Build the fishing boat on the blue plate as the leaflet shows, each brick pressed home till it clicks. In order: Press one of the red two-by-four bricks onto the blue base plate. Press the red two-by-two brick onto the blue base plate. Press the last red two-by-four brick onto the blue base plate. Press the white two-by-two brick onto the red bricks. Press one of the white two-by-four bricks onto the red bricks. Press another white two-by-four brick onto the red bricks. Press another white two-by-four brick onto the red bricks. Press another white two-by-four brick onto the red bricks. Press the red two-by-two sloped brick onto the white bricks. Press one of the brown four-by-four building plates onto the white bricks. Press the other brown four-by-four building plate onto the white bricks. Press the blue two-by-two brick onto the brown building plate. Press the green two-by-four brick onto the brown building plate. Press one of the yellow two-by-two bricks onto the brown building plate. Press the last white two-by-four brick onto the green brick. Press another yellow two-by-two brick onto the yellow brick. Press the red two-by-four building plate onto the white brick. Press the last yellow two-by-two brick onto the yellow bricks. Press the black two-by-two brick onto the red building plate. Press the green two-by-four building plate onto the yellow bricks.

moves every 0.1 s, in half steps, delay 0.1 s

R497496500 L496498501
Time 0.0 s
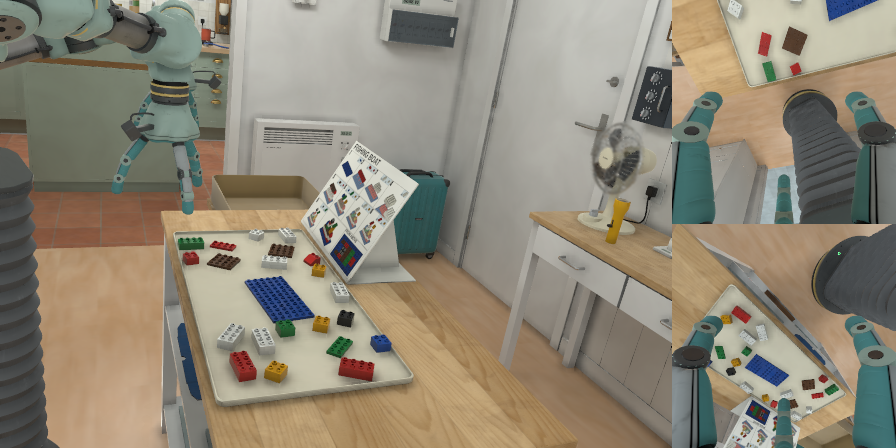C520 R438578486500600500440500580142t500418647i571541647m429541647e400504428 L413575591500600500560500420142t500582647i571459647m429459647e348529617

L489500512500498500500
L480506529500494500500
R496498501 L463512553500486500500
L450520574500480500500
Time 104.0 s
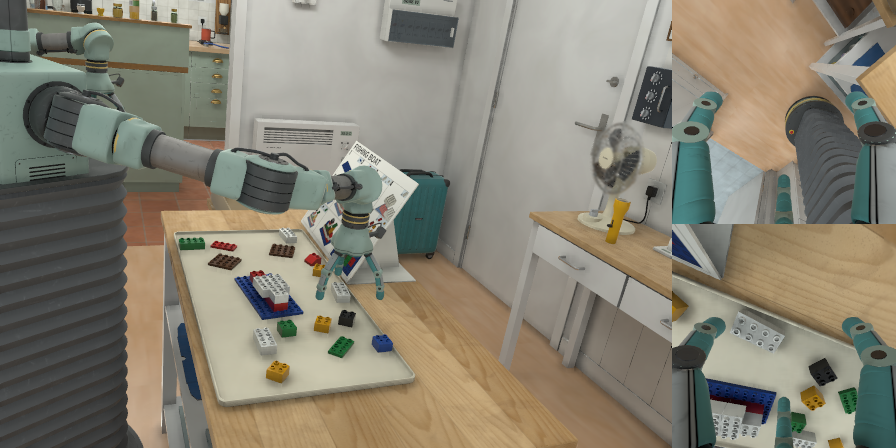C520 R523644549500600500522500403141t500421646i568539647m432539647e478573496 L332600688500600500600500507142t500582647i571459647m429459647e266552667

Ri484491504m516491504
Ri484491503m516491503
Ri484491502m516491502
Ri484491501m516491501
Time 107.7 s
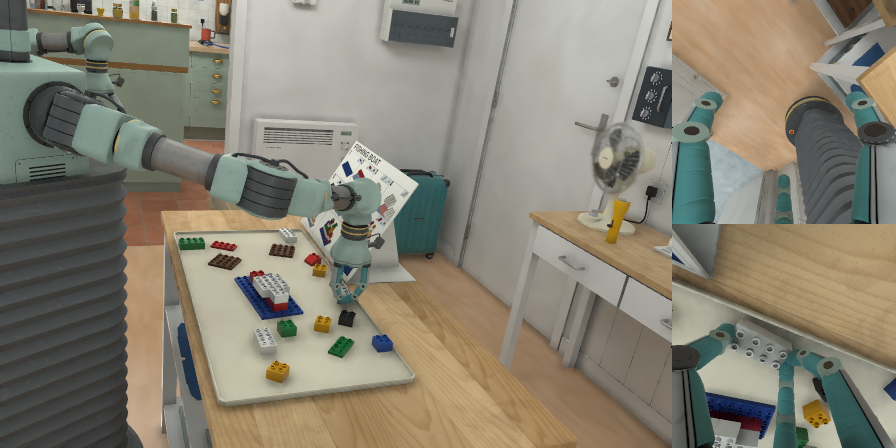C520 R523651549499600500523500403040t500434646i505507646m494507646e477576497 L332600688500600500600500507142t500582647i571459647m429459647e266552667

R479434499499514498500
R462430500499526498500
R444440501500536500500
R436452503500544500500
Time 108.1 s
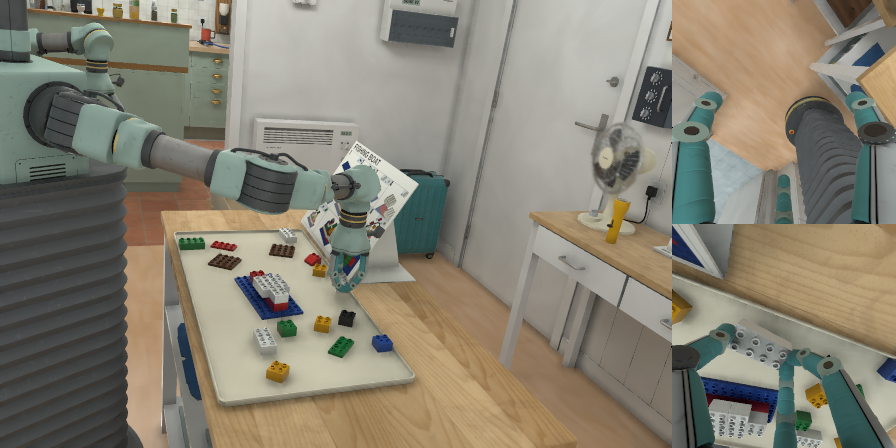C520 R520643550500600500517500401040t500434646i505507646m494507646e477572494 L332600688500600500600500507142t500582647i571459647m429459647e266552667

R429468504500548500500
R427476502498550501500i476478476
R426482504498550501500
R427486502500550503500
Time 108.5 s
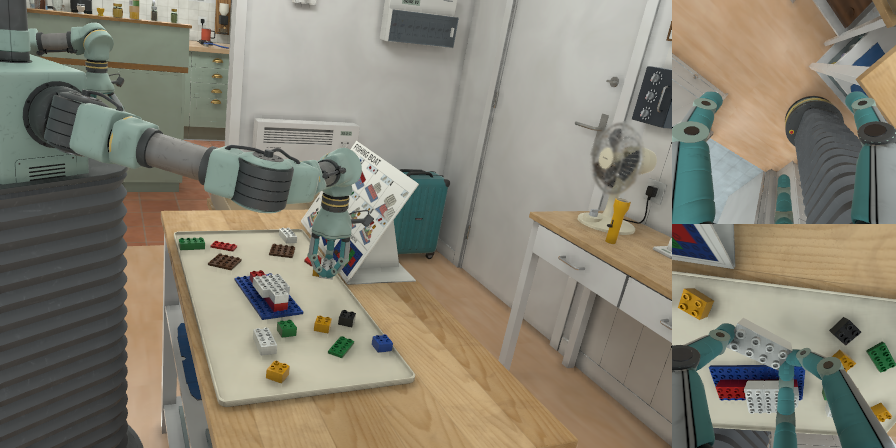C520 R510636551501600500491500400040t500434646i505507646m494507646e476570488 L332600688500600500600500507142t500582647i571459647m429459647e266552667

R426488504501550502500
R427490502500550500500
R427492502498550501500
R429494504498550501500
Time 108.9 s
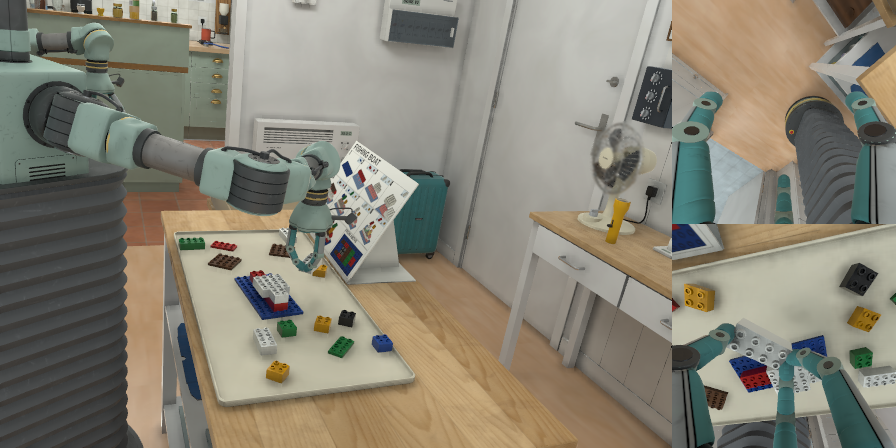C520 R497634551500600500463500407040t500434646i505507646m494507646e475570485 L332600688500600500600500507142t500582647i571459647m429459647e266552667

R429496504498550501500
R427498502498550501500
R427498502500550500500
R427498502498550501500
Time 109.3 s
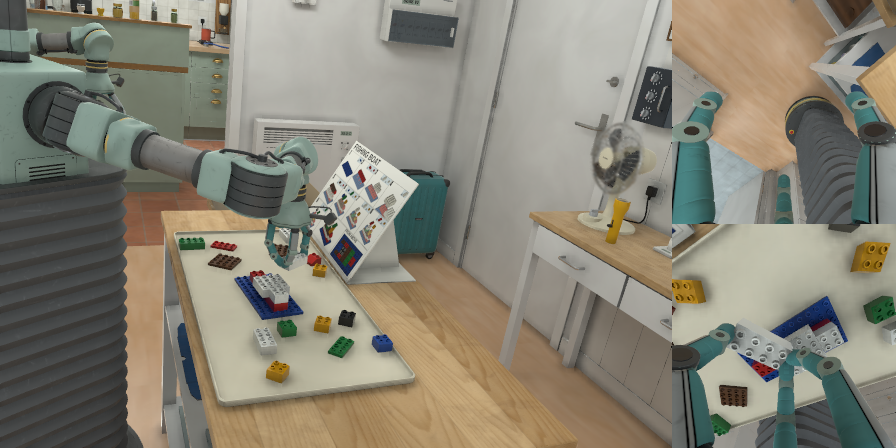C520 R484634552499600499435499424040t500434646i505507646m494507646e474571483 L332600688500600500600500507142t500582647i571459647m429459647e266552667

R433500503498546501500
R440500502498542501500t500536497i477477477m524479477
R450504502500534500500e502504506
R460506502500528500500
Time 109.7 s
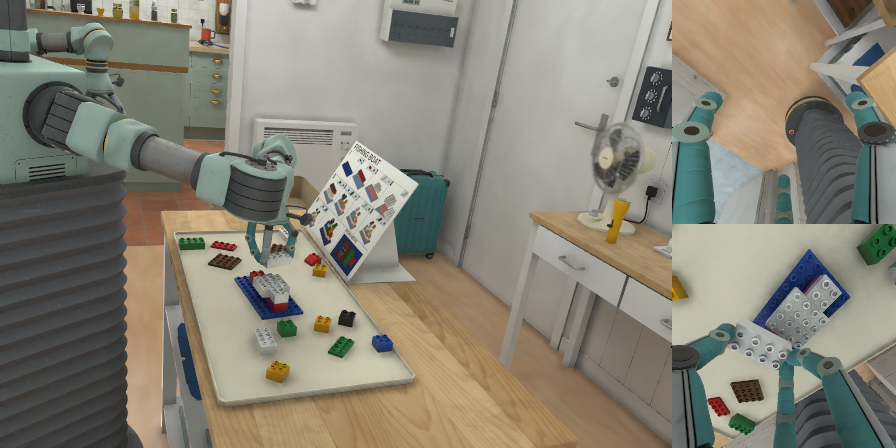C520 R473634553499600498418498443040t500434646i505507646m494507646e474573483 L332600688500600500600500507142t500582647i571459647m429459647e266552667

R472510500500518500500
R482512500501512502500
R490512498
R496512498
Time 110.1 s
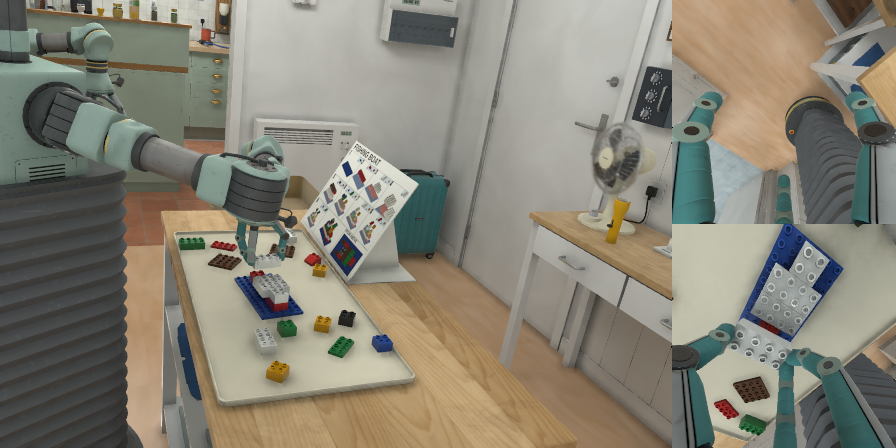C520 R469636553499600499412498452040t500434646i505507646m494507646e474573484 L332600688500600500600500507142t500582647i571459647m429459647e266552667

R499506498500500500500
hold
hold
hold
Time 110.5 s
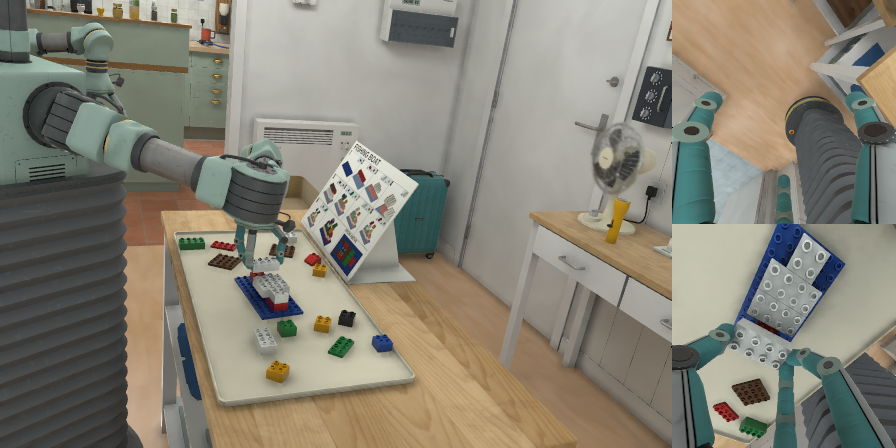C520 R469638553498600499412498453040t500434646i505507646m494507646e474574484 L332600688500600500600500507142t500582647i571459647m429459647e266552667

R499506498
R499514498
R499522498
R500522497i478477478m523479478
R502518496
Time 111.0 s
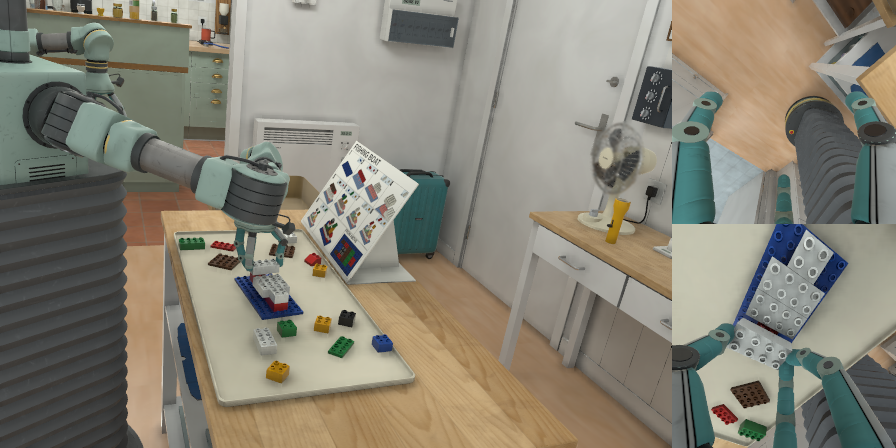C520 R469640553498600499412498453040t500434646i505507646m494507646e474575484 L332600688500600500600500507142t500582647i571459647m429459647e266552667

R502516493
R501512494
R499510496
R499508498
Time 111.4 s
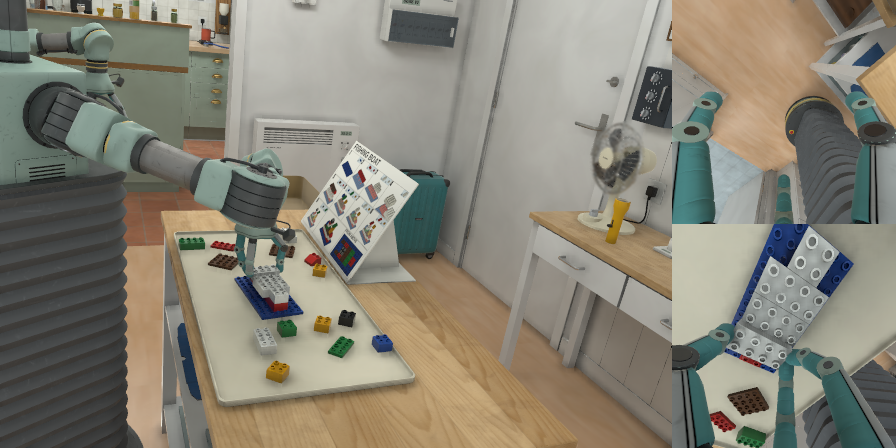C520 R469643553498600499412498453040t500434645i505507646m494507646e474576483 L332600688500600500600500507142t500582647i571459647m429459647e266552667

R499508498
R499506498
hold
hold
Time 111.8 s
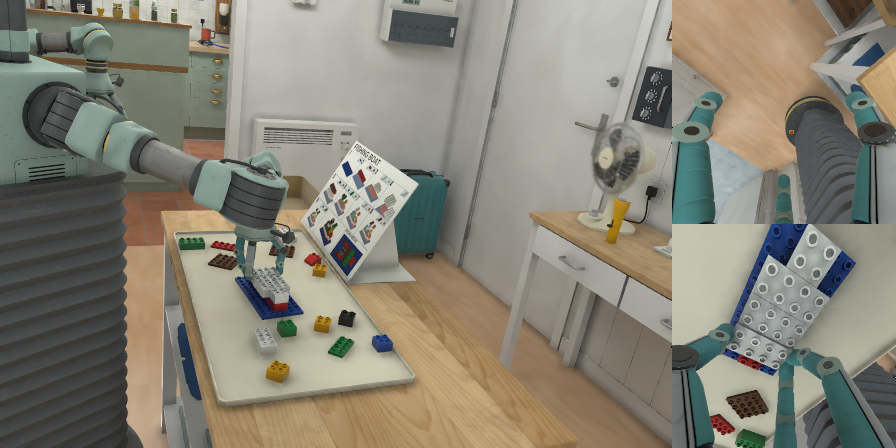C520 R469644553499600499412499453040t500434645i505507646m494507646e474576483 L332600688500600500600500507142t500582647i571459647m429459647e266552667

hold
hold
R499508498498500501500t500535498i479477479m522479479
R497514497498500504500
R496522495497500505500
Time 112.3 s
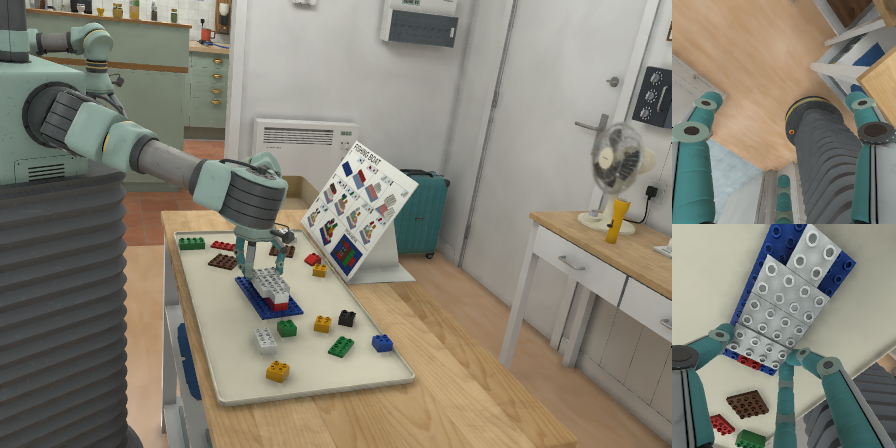C520 R469644553499600499411499454040t500434645i505507646m494506646e474576483 L332600688500600500600500507142t500582647i571459647m429459647e266552667

R498524494495500507500
R496522495
R498522494497500505500t500537498i474482477m526483478
hold
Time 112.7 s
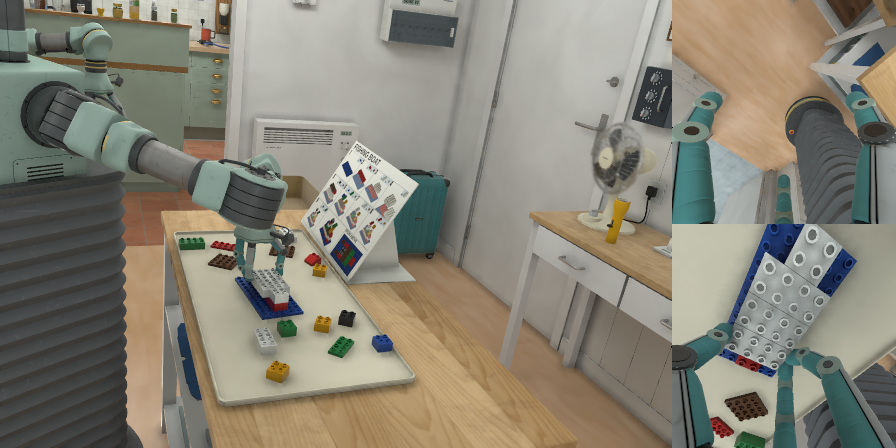C520 R469645553498600498411498454039t500432645i505505645m494505645e474577484 L332600688500600500600500507142t500582647i571459647m429459647e266552667

hold
hold
hold
R499510496497500503500t500528500i480485484m520486485
R499500498500500500500t500509501i492495496m507495496
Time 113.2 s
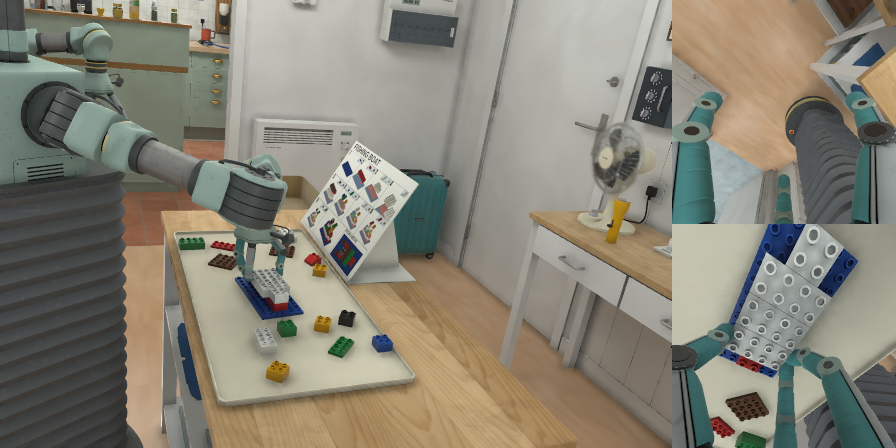C520 R469645553499600499411498454039t500433645i505506645m495506645e474577484 L332600688500600500600500507142t500582647i571459647m429459647e266552667

R500498500t500499500i501500500m499500500
Rt500498500i501501500m498501500
R502498499t500497500i502501500m498501500
R500492497500498500500t500496499i503501499m497501499
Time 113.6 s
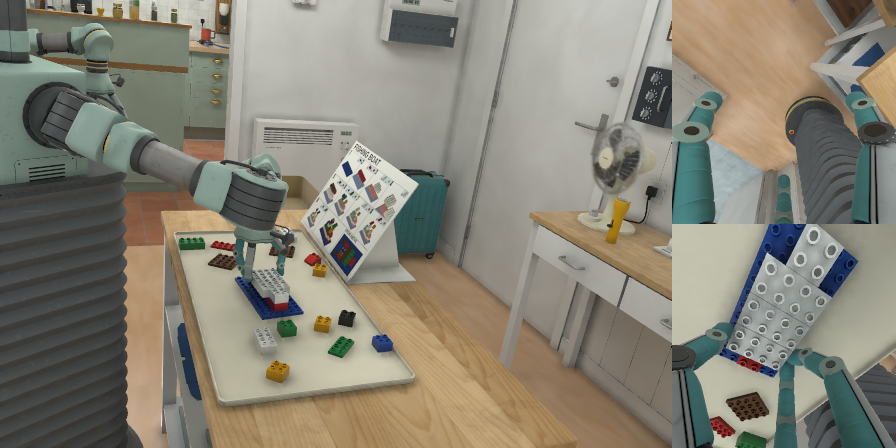C520 R469645553499600499411498454045t500431645i507509646m493509646e474577484 L332600688500600500600500507142t500582647i571459647m429459647e266552667

R501476494500496500500t500493500i521508499m480509500
R501460486500492500500t500489501i535515499m461518499
R506454472500482500500t500490502i546523500m459521502
R510460456500472500500t500495502i540522501m461521501
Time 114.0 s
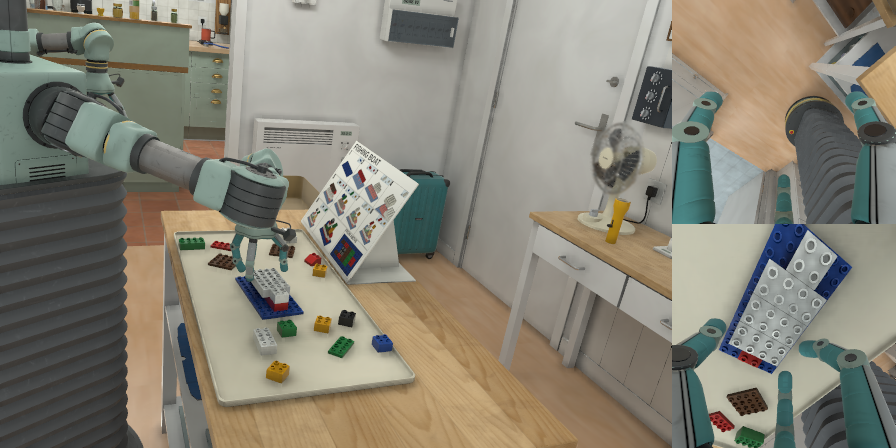C520 R469641552499600499413498452085t500420645i530518646m468520646e473576483 L332600688500600500600500507142t500582647i571459647m429459647e266552667

R515468442500464500500i531518500m471516500
R515476433500458500500m482510499
R517484429500454500500
R519488428502454499500
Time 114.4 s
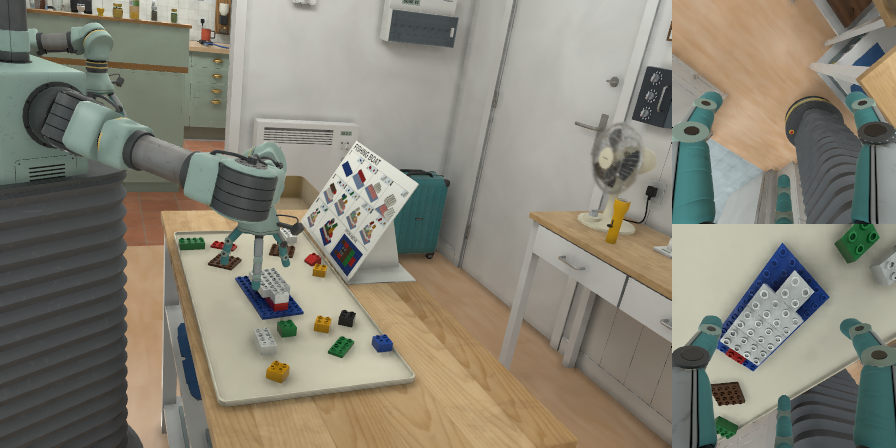C520 R472636541499600499427499432142t500418647i568539647m433539647e470569472 L332600688500600500600500507142t500582647i571459647m429459647e266552667

R519490428502454499500
R519492428501454502500
R519494428500452500500
R519496428500452500500
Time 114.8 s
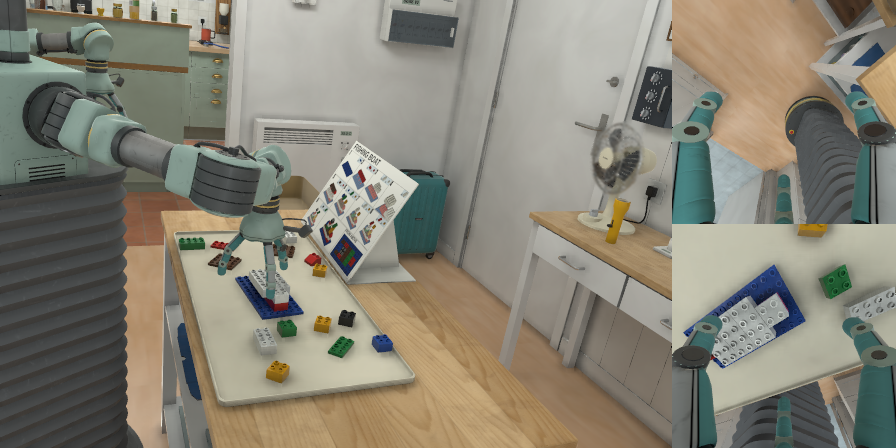C520 R475635529499600499448499415142t500418647i568540647m432540647e463563462 L332600688500600500600500507142t500582647i571459647m429459647e266552667

R519496428502454499500
R517496429500454500500
R519498428500454500500t500501500
R517500429500452500500t500503500
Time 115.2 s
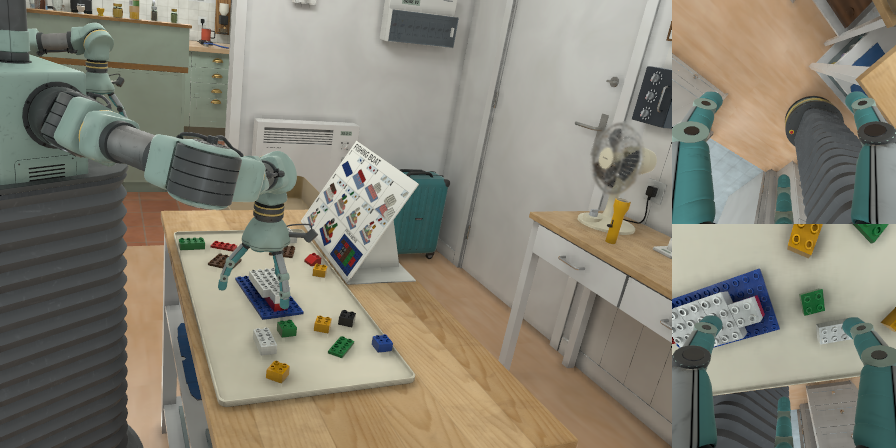C520 R478635519500600499469499405142t500418647i568540647m432540647e458559455 L332600688500600500600500507142t500582647i571459647m429459647e266552667

R519502428502454499500t500503500
R519502428502454499500
R517504429502454499500e466478471
R517506429500454500500e469482474
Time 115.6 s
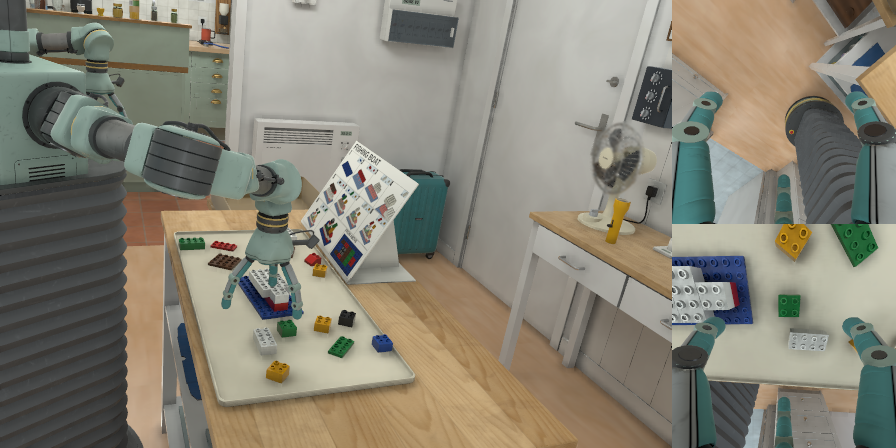C520 R481636507500600500496500400142t500421647i568540647m432540647e452554449 L332600688500600500600500507142t500582647i571459647m429459647e266552667

R517510429500452500500e471482477
R517514429500454500500e474482480
R517522435500458500500e479486484
R514530445500464500500
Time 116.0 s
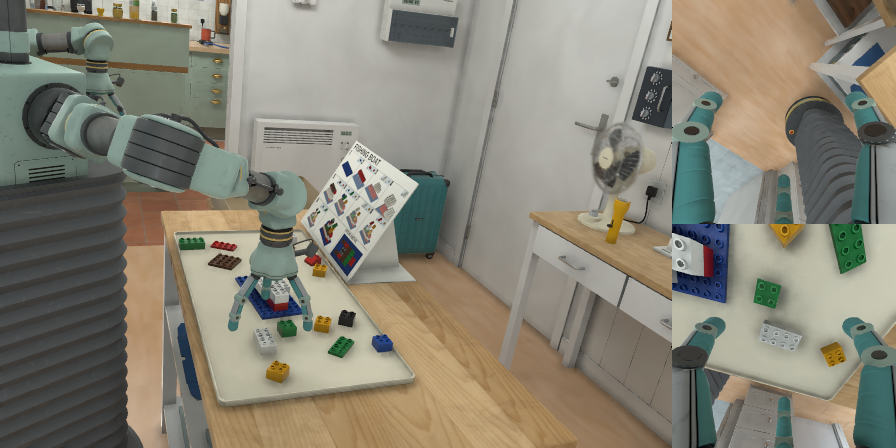C520 R485638495500600500522500403142t500421647i568540647m432540647e446550444 L332600688500600500600500507142t500582647i571459647m429459647e266552667

R508534462500476500500
R504534479499486498500
R499524493
hold
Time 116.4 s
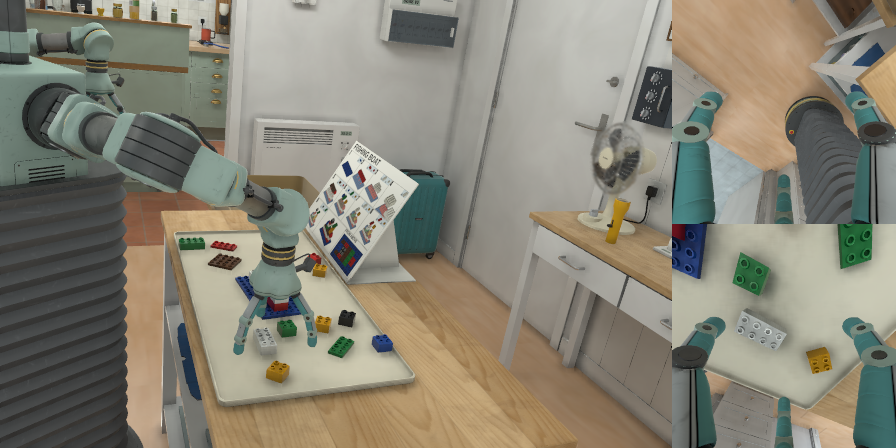C520 R486644489500600500536500407142t500421647i568540647m432540647e446550444 L333600688500600500600500507142t500582647i571459647m429459647e266552667

R499502498
hold
R499498498
hold
Rt500499500i494496501m506497501
Ri484491504m516491504
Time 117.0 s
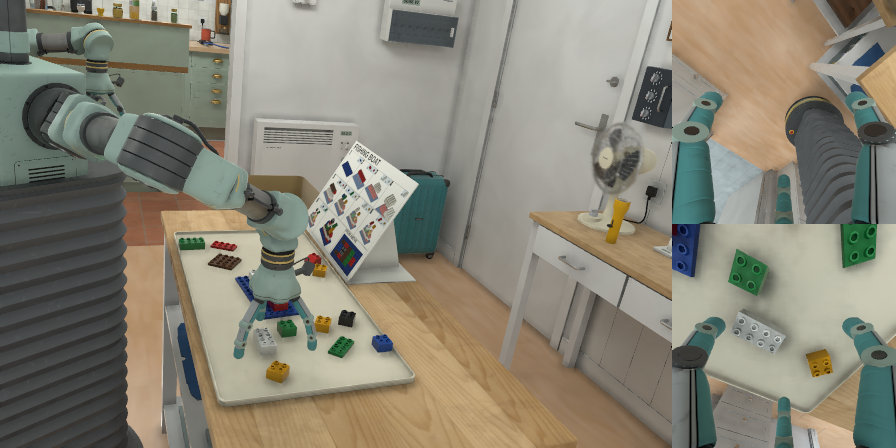C520 R486645489500600500536500407142t500421647i568540647m432539647e446550444 L332600688500600500600500507142t500582647i571459647m429459647e266552667

Ri484491504m516491504
Ri484491503m516491503
Ri484491501m516491501
Ri484491501m516491501
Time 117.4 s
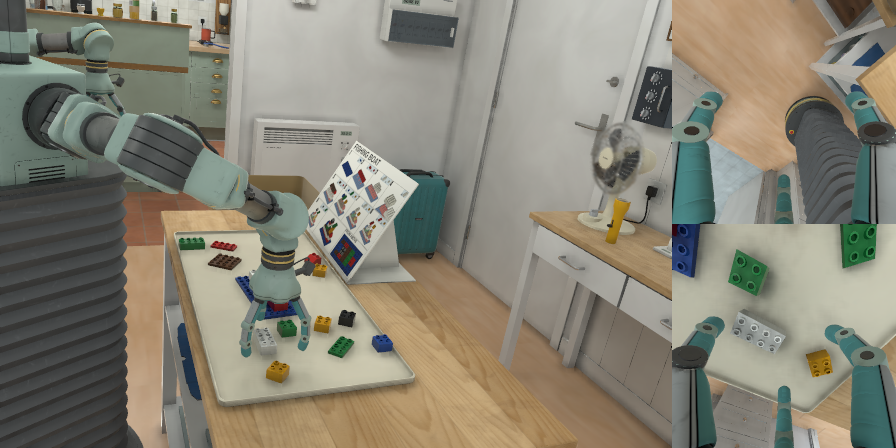C520 R486645489500600500536500407114t500420647i550529651m450529651e446550444 L332600688500600500600500507142t500582647i571459647m429459647e266552667

Ri484491500m516491500
Ri485491499m515491499
Rt500499500i486491498m515491498
Rt500498500i487492498m514492498
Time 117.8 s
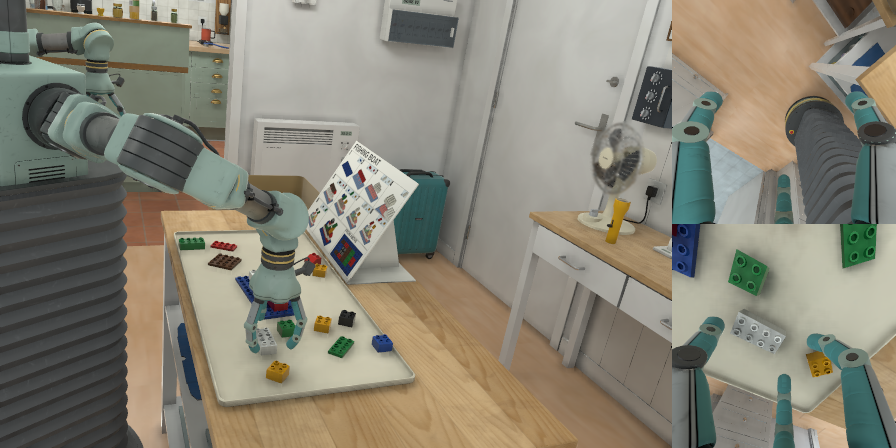C520 R486645489500600500536500407086t500420647i531518651m469518651e446550444 L332600688500600500600500507142t500582647i571459647m429459647e266552667

Rt500497499i488493497m512493497
Rt500497499i489494498m512493497
Ri490494497m509494497
hold
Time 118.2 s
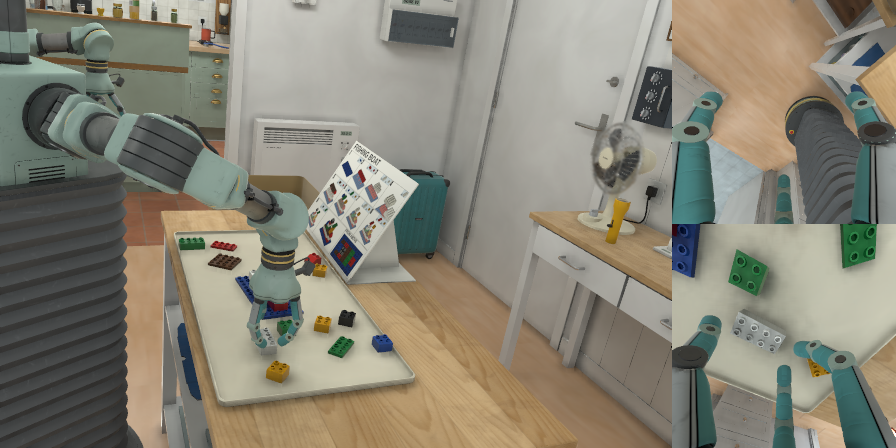C520 R486645489500600500536500407065t500417646i517510648m484510648e446550444 L332600688500600500600500507142t500582647i571459647m429459647e266552667

R499500498t500499500i496498499m503498499
R500512500502498499500
R501526502
R501534502501498502500
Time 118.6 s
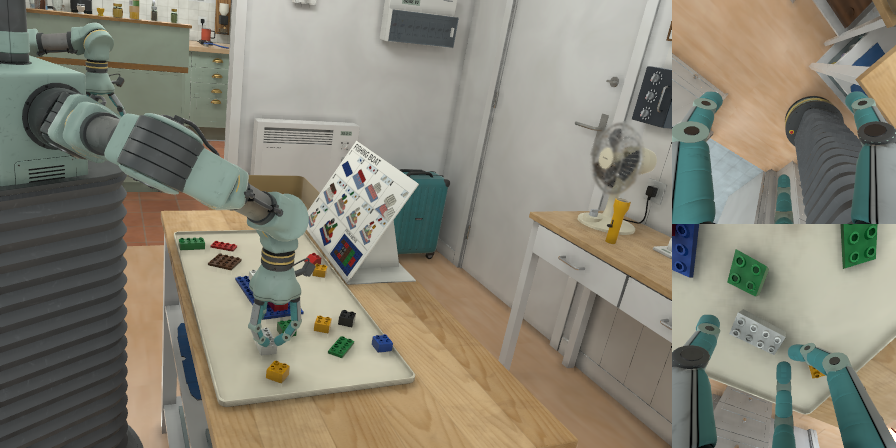C520 R487646489501600500536500407059t500415646i512507647m488507646e446550444 L332600688500600500600500507142t500582647i571459647m429459647e266552667

R500530500
R497518500
hold
hold
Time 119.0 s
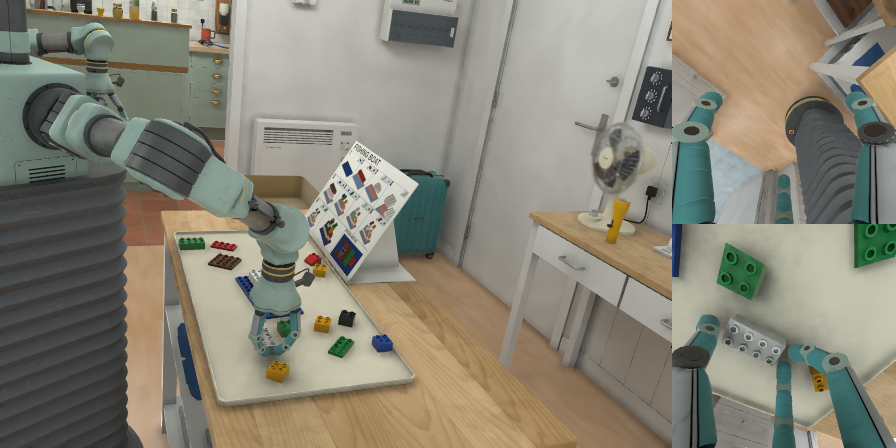C520 R487651489500600500537500407059t500415646i512507647m488507646e448552445 L333600688500600500600500507142t500582647i571459647m429459647e266552667

hold
Rt500508501i496498500m503498500
R500498500m504498500
Rt500513500i496497500m504498500
Rt500515500i495497500m504498500
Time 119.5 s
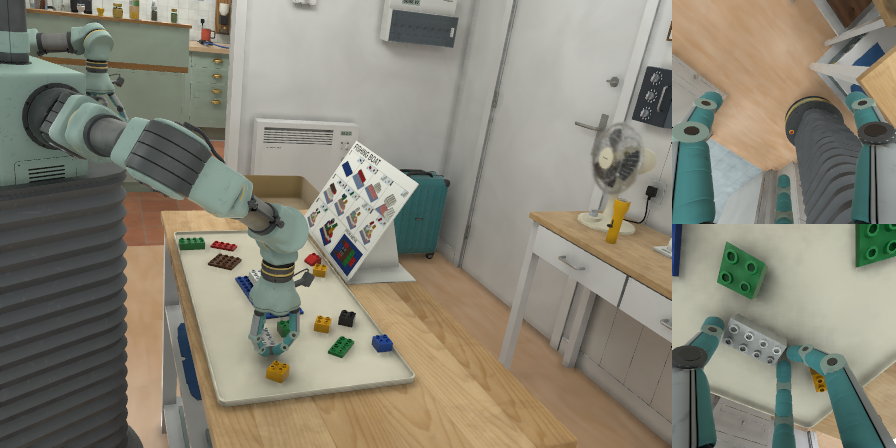C520 R487651490500600500537500407050t500423647i509505647m491505647e448552445 L332600688500600500600500507142t500582647i571459647m429459647e266552667

Rt500515500m504498500
Rt500513500i495496496m505497497
Rt500522501i483488487m517489488
Rt500532499i474482476m526482477
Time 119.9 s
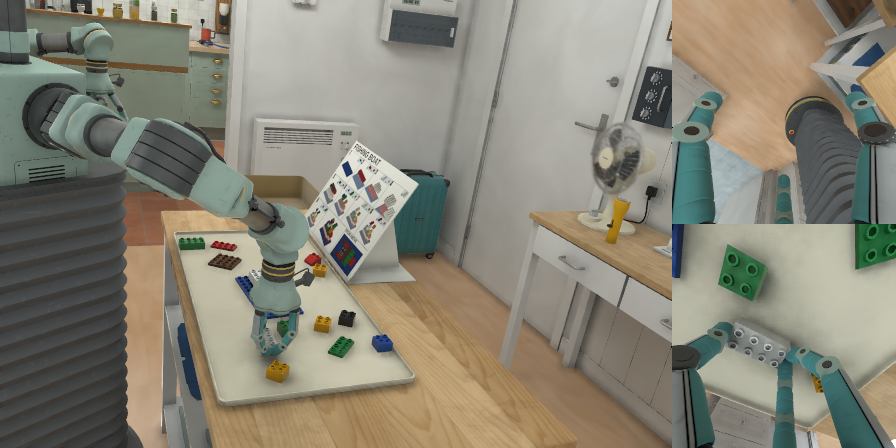C520 R487651490500600500537500407043t500432646i507507647m493507647e448552445 L332600688500600500600500507142t500582647i571459647m429459647e266552667

Rt500535498i471480473m528480473
Ri473480475m527481475
hold
Ri474480476m525481476
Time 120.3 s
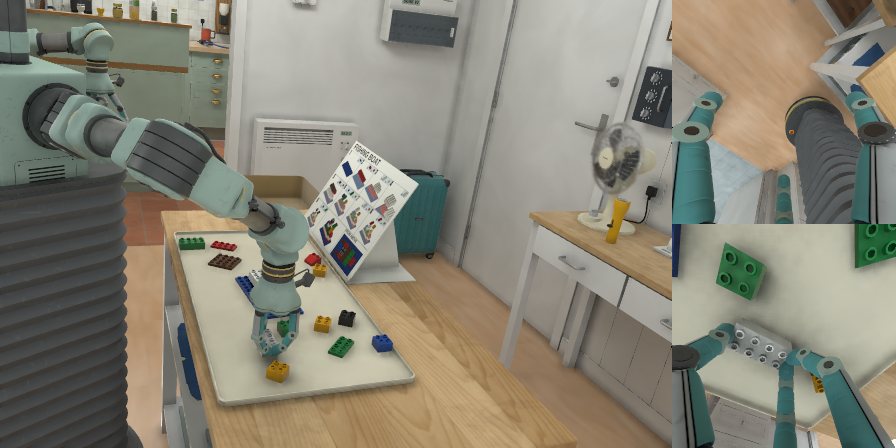C520 R487651490500600500537500407040t500433646i505507646m495507646e448552445 L332600688500600500600500507142t500582647i571459647m429459647e266552667

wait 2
R497478500
R495458504500502500500
R492438519500512500500
R486434537500522500500
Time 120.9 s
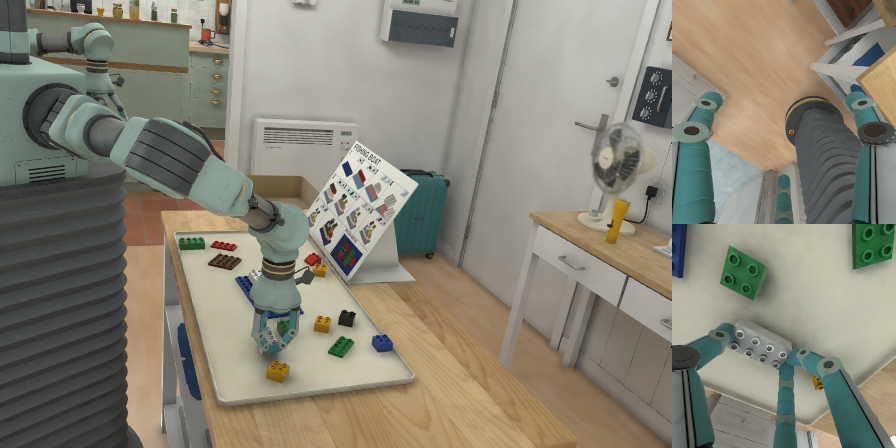C520 R487648490500600500537500407040t500433646i505507646m495507646e448551445 L333600688500600500600500507142t500582647i571459647m429459647e266552667

R481442556500534500500
R476454566500540500500
R474468573500544500500
R474476576500546500500
